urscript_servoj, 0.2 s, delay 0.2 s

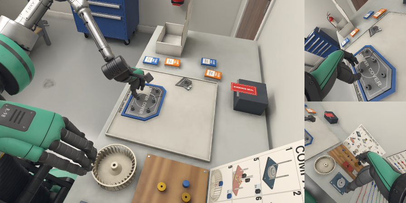R joints 124 33 -70 112 -93 98 -116, 427 -19 316, 0 -1 -100, 97 25 0, 96, tips 15 -12 123, 21 106 124, 4 106 125, -13 107 122, -28 104 102. L joints -12 129 9 124 82 -81 136, 428 397 66, 3 1 -100, -9 -100 -1, 30, tips 15 -24 125, 24 -70 126, 6 -69 125, -10 -41 65, -21 -39 59. Torso joints 200. Base. Camera 631 -144 653, -17 64 -75, 96 27 2
servoj([2.1609, 0.5786, -1.2160, 1.9465, -1.6240, 1.7098, -2.0223]) # right
rq_move(0) # right
set_thumb([0.015, -0.012, 0.123]) # right
set_index([0.021, 0.106, 0.124]) # right
set_middle([0.004, 0.106, 0.125]) # right
set_ring([-0.013, 0.107, 0.122]) # right
set_little([-0.028, 0.104, 0.102]) # right
servoj([-0.2068, 2.2533, 0.1592, 2.1645, 1.4270, -1.4081, 2.3660]) # left
rq_move(174) # left
set_thumb([0.015, -0.024, 0.125]) # left
set_index([0.024, -0.070, 0.126]) # left
set_middle([0.006, -0.069, 0.125]) # left
set_ring([-0.010, -0.041, 0.065]) # left
set_little([-0.021, -0.039, 0.059]) # left
set_torso([0.200])
set_base([0.000, 0.000, 0.0000])

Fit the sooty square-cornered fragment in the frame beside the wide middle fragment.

servoj([2.1614, 0.5769, -1.2164, 1.9455, -1.6244, 1.7101, -2.0217]) # right
servoj([-0.0958, 2.1521, 0.0747, 2.0420, 1.2966, -1.2322, 1.8952]) # left
rq_move(172) # left
set_thumb([0.015, -0.023, 0.125]) # left
set_middle([0.006, -0.070, 0.125]) # left
set_ring([-0.010, -0.040, 0.065]) # left
set_little([-0.021, -0.039, 0.060]) # left
set_base([0.000, 0.000, -0.0004])
